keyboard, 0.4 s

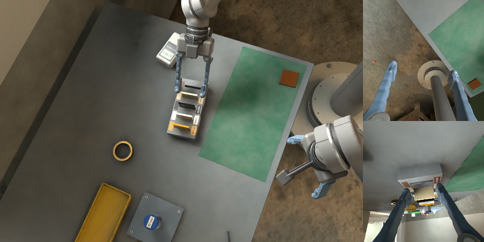R -96 912 368, -18 72 -67, 97 1 -24, 62. L 194 807 112, 0 100 0, -32 0 95, 124. Camera 962, -13 95 28, 99 14 0

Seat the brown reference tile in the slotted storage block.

R> r5 i1 q3 j2
